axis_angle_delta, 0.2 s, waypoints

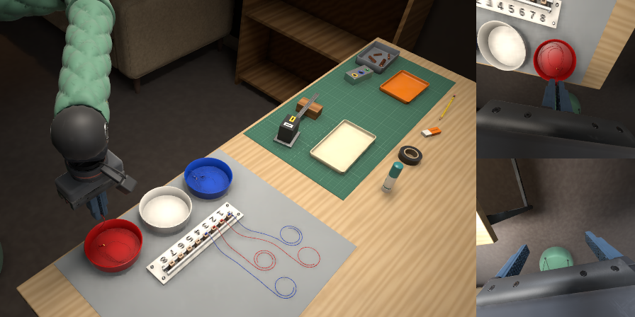R 831 -179 152, 0 0 -100, 0 -100 0, 110. L 871 255 128, 0 0 -100, -8 -100 0, 5. Camera 1343 -24 819, -37 60 -71, 80 60 9

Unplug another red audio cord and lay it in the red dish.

right position: 0.0 0.0 0.0
left position: 0.0 0.3 -3.6; gripper: 0.0
